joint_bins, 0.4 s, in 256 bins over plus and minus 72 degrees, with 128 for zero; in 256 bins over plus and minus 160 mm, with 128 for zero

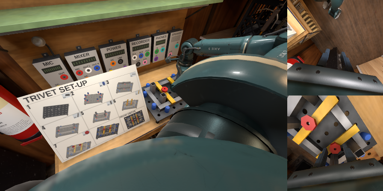R joints 78 108 -96 104 -90 72 -45, 256 -571 113, 0 1 -100, 65 -76 0, 49. L joints 57 89 -50 142 -85 94 80, 271 309 218, 1 -1 -100, -45 89 -1, 36. Torso joints 465. Base. Head -49 48. Camera 81 -59 551, 44 -50 -74, -75 -66 0

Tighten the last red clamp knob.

127 127 126 127 128 125 128 113 128 128 128 128 128 128 128 83 128 128 128 128 128 128
